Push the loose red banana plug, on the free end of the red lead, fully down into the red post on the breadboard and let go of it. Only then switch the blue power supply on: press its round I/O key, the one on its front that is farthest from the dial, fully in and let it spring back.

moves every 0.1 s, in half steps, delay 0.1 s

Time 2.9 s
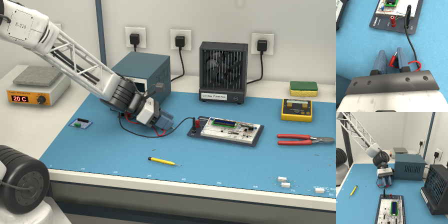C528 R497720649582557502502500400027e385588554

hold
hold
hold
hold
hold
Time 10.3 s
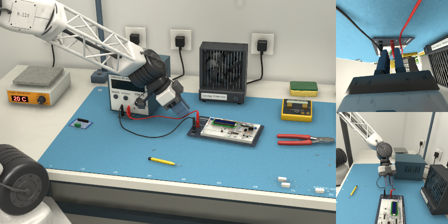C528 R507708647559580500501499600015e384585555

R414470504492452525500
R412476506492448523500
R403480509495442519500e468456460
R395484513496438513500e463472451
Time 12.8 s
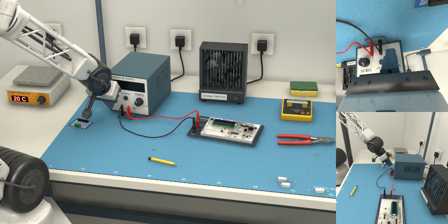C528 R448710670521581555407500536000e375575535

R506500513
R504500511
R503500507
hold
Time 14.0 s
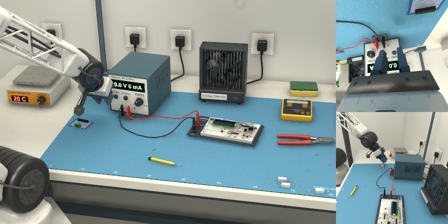C528 R443699658521581555407500536033e365575520

R488454472500500500540
R496476487498500500539
hold
R500500500
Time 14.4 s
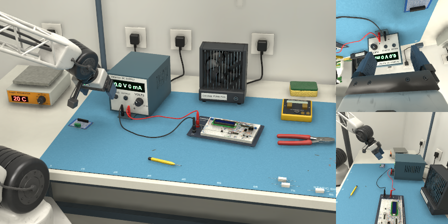C528 R441691653521581555407500536091e357576509

hold
hold
R500500500
hold
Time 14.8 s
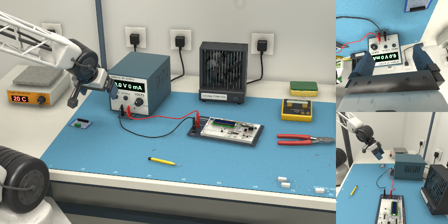C528 R441691653521581554407500536094e358576509

hold
hold
hold
hold
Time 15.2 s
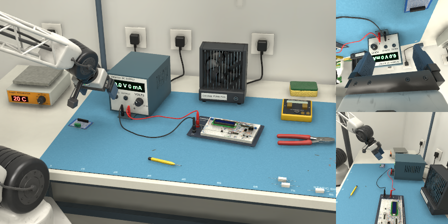C528 R441691653521581554407500536094e358576509

done
